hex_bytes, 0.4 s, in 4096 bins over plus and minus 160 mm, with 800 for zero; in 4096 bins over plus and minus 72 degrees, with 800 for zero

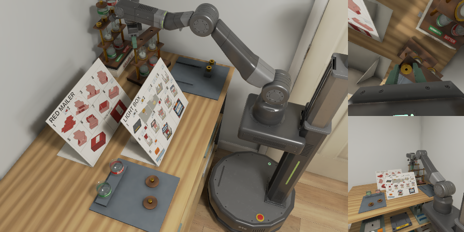R -202 894 1248, 0 100 0, -20 0 98, 35. Base. Camera 1165, 0 76 65, 100 0 0

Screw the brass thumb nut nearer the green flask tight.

8038057F98067FE342ADF800800800
